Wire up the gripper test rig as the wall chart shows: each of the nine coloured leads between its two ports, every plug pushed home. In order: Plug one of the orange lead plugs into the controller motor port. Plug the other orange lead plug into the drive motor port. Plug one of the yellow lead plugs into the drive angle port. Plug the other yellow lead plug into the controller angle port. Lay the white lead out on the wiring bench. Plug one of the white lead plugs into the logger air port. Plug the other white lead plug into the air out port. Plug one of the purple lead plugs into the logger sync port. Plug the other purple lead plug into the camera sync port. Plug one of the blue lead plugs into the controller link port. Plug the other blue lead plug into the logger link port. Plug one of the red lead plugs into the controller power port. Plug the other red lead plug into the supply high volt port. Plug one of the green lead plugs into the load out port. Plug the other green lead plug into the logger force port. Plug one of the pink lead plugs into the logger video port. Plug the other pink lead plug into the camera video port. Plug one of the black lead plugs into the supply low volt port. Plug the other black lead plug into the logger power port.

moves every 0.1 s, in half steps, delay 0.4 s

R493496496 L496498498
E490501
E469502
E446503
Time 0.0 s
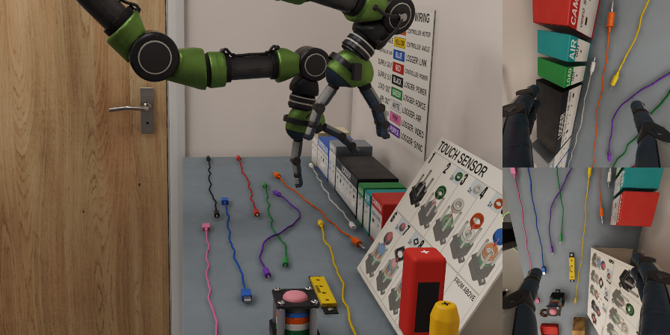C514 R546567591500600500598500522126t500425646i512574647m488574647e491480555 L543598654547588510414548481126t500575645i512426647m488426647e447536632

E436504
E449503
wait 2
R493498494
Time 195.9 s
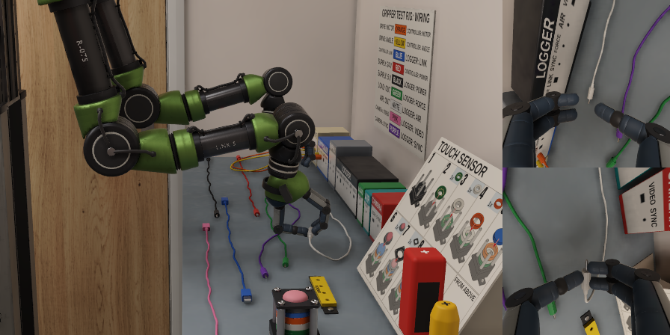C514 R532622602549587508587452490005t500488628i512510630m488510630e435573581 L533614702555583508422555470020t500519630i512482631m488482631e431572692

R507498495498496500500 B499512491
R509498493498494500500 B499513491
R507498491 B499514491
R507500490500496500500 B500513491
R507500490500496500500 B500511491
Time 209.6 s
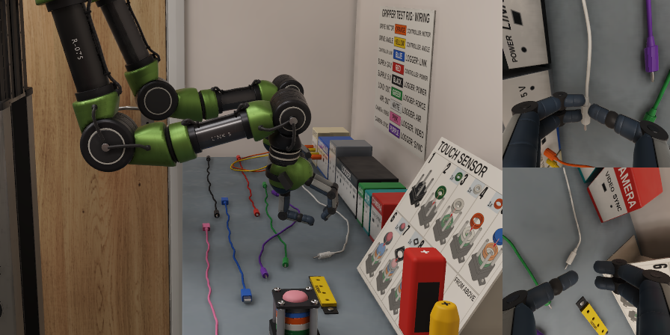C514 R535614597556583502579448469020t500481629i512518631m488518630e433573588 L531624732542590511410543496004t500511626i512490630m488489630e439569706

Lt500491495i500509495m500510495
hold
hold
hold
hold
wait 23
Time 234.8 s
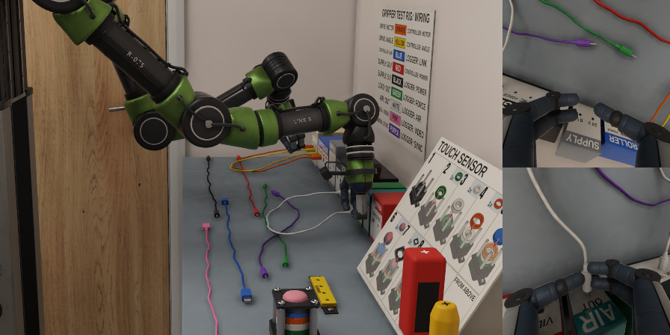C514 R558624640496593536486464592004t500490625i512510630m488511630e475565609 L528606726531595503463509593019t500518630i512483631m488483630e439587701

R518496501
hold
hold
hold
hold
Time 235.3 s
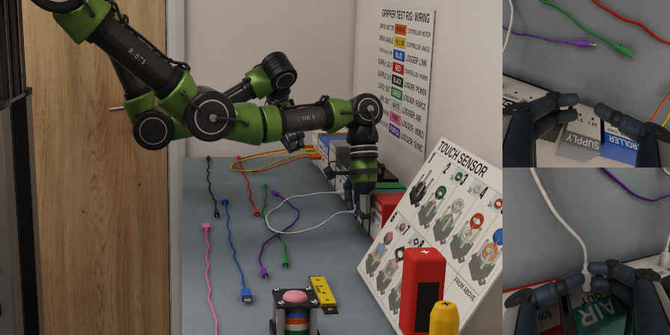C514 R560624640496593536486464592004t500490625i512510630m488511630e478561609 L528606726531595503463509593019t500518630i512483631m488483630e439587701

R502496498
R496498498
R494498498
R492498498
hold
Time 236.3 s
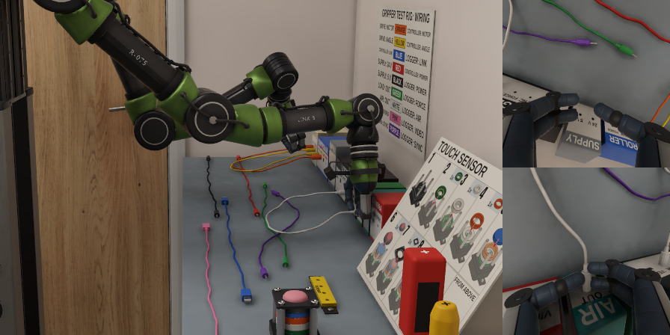C514 R560624640497593536486464592004t500490625i512510630m488511630e477563609 L529606726531595503463509593019t500518630i512483631m488483630e439587701

R480476497t500494503i500505500m500504500
R466464496t500492504i500508501m500506501
R452456496496500500500t500491504m500507502
R440456495490500498500t500496502m500504501
R440462495480502495500t500499500
R446472497468502490500
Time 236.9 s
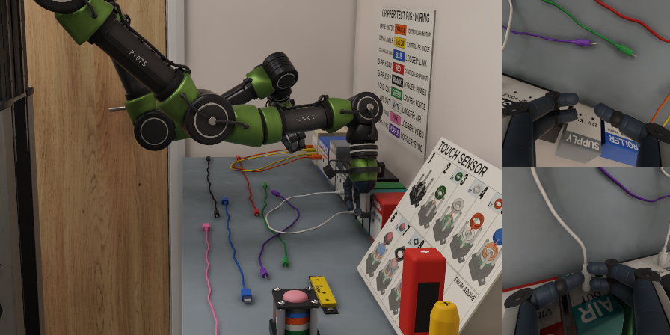C514 R558622640497593536486464592008t500487627i512511629m488512629e474565609 L528606726531595503463509593021t500519629i512482631m488482630e439587701

R462482500461502488500
R476490503459502488500
R488492503464502490500
R494496502472500493500
R498496500482500495500
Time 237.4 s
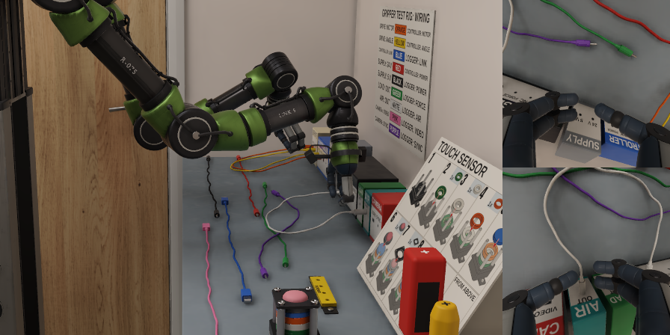C514 R549615639500596528486473595019t500481630i512517630m488517631e467571609 L528606726531595503463509593021t500519629i512482631m488482630e439587701

hold
hold
hold
hold
R498496498 L498494498
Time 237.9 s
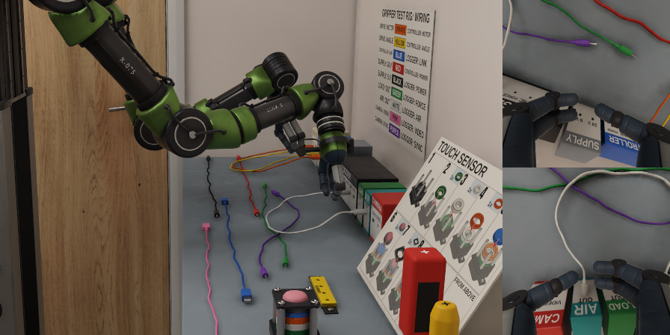C514 R546614639506600505485496599019t500481629i512517630m488517631e464572615 L528606726531595503463509593021t500519629i512482631m488482630e439587701

R498488498e502488500 L498486498e504488500
R498474498e502474500 L498472498e504474500
R498458498e502458500 L498458500e504458500
R498444500e504448500 L498444500e506448500
R496434500e504442502 L498434500e508444500
R498434500e504442500 L498434498e506442500
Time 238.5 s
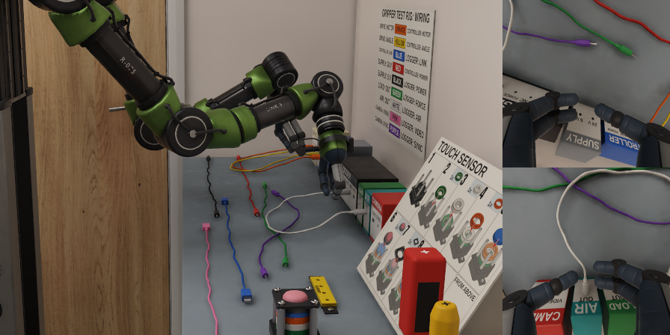C514 R546613639506600503485498599019t500481629i512517630m488517631e464571615 L528606726531595503463509593021t500519629i512482631m488482630e439587701

R498438498e504442500 L498438498e506442500
R498442498e504442500 L498440498e504442500
R498442498e502442500 L498442498e504442500
R498444498e502442500 L498444498e502442500
R498444498e502442500 L498444498e502442500
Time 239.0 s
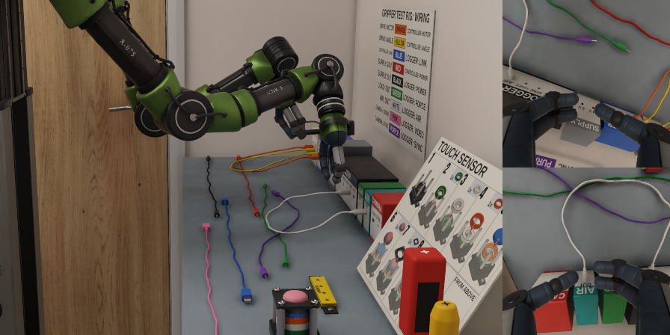C514 R546603639507600503486498599019t500481629i512517630m488517631e464562615 L528595726531595503463509592021t500519629i512482631m488482630e440577701

R498444498e502442500 L496444498e502442500
R498444498e502442500 L496444498e502442500
R498442498e502442500 L498442500e504442500
R496442498e502442500 L498442500e504442500
R496442498e502442500 L498442500e504442500
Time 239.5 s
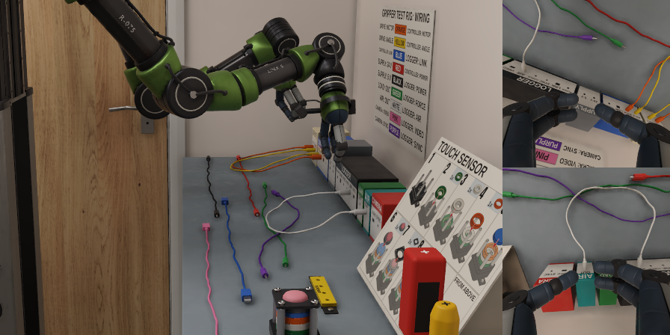C514 R547591639506600503485498599019t500481629i512517630m488517631e464551615 L528584726531595503463509593021t500519629i512482631m488482630e440566701

R496444500e502442500 L498442498e504442500
R498448500e502442500 L498446498e502444500
R498456500e502444500 L498456498e498446500
R498470498e502458500 L498470498e498460500
hold
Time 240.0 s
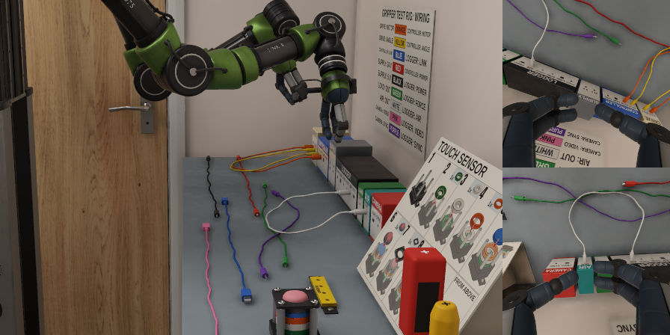C514 R546579639506600503486498599019t500481629i512517630m488517631e464537615 L528572726531595503463509593021t500519629i512482631m488482630e440553701

hold
hold
hold
R494500492502504496500 L496502498498494496500
R489506483506510492500 L492510496496488492500
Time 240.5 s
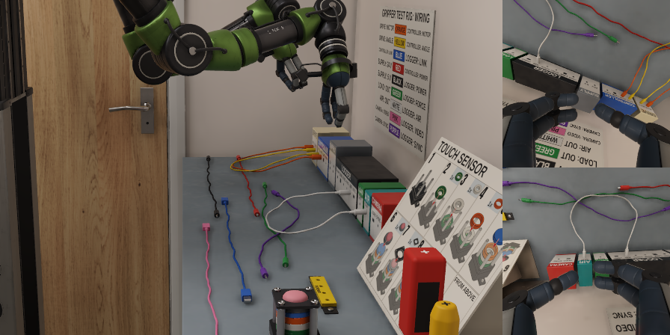C514 R546573639506600503485498599019t500481629i512517630m488517631e464531615 L528565726531595503463509593021t500519629i512482631m488482630e439546701

R478518467511522485500 L488526491493476488500
R466528448517532479500 L485538489489466481500
R455540430521544475500 L483550485483454477500
R448548417523554473500 L481560483479448475500
R442554407525562475500 L479566483475442477500
R439560401525566477500 L479570483473440479500
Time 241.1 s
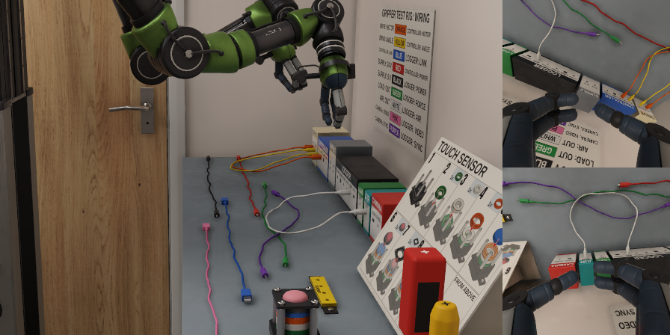C514 R545574637510599506490496599019t500481629i512517630m488517631e462533613 L528567726534594503459512590021t500519629i512482631m488482630e437546701

R437562397523568483500 L479574483469438482500
R435566395523568489500 L479576483469436486500
R435566393522570493500 L479578481466434490500
R433568391522572497500 L479578481464434494500
R433568391520574501500 L479580481464432500500
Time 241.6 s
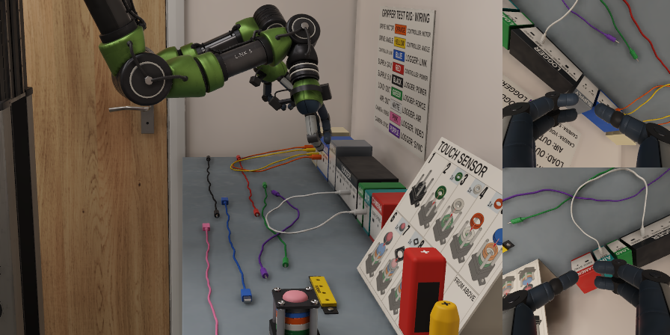C514 R536583622531594513524479595019t500481629i512517630m488517631e444545600 L525579723547588504434532568021t500519629i512482631m488482630e428549700

R433568391518574503500 L479580481464432504500
R435568393516574505500 L479578483465432510500
R435566395516572507500 L481574483467434514500
R441562403514566509500 L483566485471440517500
R446554413512558509500 L485558487475448517500
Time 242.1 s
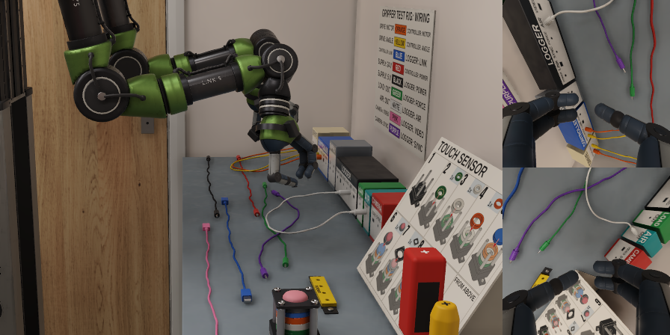C514 R524597600542590510563464569019t500481629i512517630m488517631e428550591 L521594719550586506415548524021t500519629i512482631m488482630e423550700

R457542432508546508500 L489544489481460515500
R470528452506534504500 L492530494487472511500
R481516473 L494516496492484506500
hold
hold
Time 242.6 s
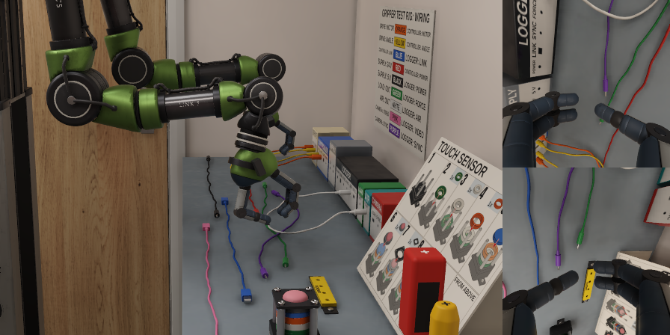C514 R512610580540592500588462528019t500481629i512517630m488517631e419551587 L518609716539592507412540475021t500519629i512482631m488482630e426549701

hold
hold
R498516502500500506500t500496500i500504500m500504500 L500514498498500508500
R496536504501500512500 L500530496497500518500
R496566506503500526500 L504554492492498534500
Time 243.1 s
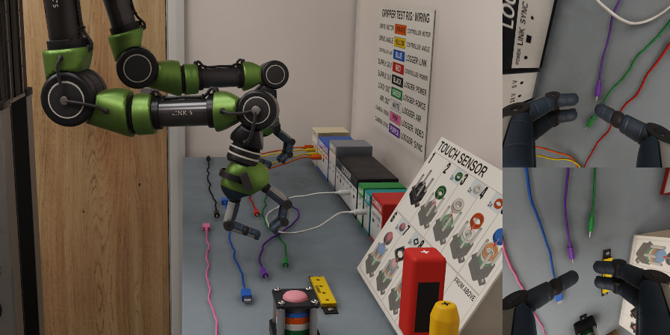C514 R508614574538593496592463513019t500481629i512517630m488517631e417551587 L517613715534594506414534462021t500519629i512482631m488482630e428549702

R496584508504500538500 L506570490492498546500
R498582508504500546500 L508570492490498548500
R500568506506500548500 L506562492492498542500
R500546504504500542500 L502550496495498528500
R498528502502500532500 L500538498497500516500
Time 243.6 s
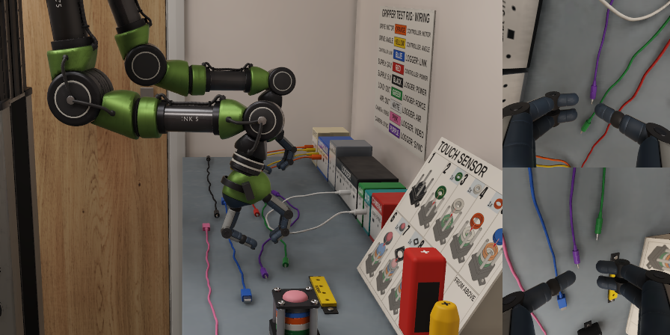C514 R507622574527596497596474513026t500478630i512521631m488521631e424551586 L517621714520598504410520460021t500519629i512482631m488482630e439546704

L502526502
L508514506
L508506506
L506502504500500498500
L500500500
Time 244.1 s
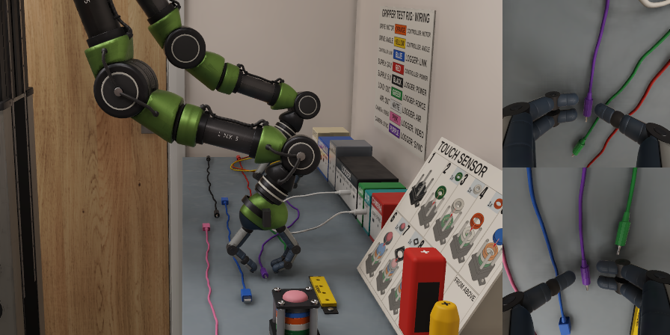C514 R507632575502600500599498513027t500477630i512521631m488521631e441547585 L518631713500600500409500459021t500519629i512482631m488482630e456537707

L496498498
Lt500500501
hold
L494498500
hold
